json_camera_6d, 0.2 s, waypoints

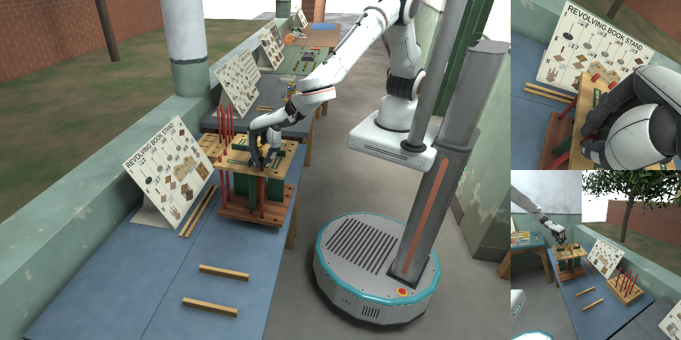R 26 -27 988, -4 84 54, -83 -33 45, 0, tips 22 57 176, 34 79 178, 9 74 177, -14 61 80, -31 59 72. Base. Camera 816, -1 -84 -55
{"arm": {"position": [0.026, -0.027, 0.988], "rotation": [-0.558, 0.435, -0.707, -0.829, -0.331, 0.451], "gripper": 0.000, "thumb": [0.022, 0.057, 0.176], "index": [0.034, 0.079, 0.178], "middle": [0.009, 0.074, 0.177], "ring": [-0.014, 0.061, 0.080], "little": [-0.031, 0.059, 0.072]}, "base": [0.000, 0.000, 0.000]}

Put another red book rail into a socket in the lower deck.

{"arm": {"position": [0.026, -0.018, 0.993], "rotation": [-0.558, 0.433, -0.708, -0.829, -0.323, 0.456], "gripper": 0.000, "thumb": [0.024, 0.065, 0.174], "index": [0.032, 0.071, 0.175], "middle": [0.009, 0.075, 0.178], "ring": [-0.015, 0.060, 0.080], "little": [-0.030, 0.059, 0.073]}, "base": [0.000, 0.000, 0.000]}
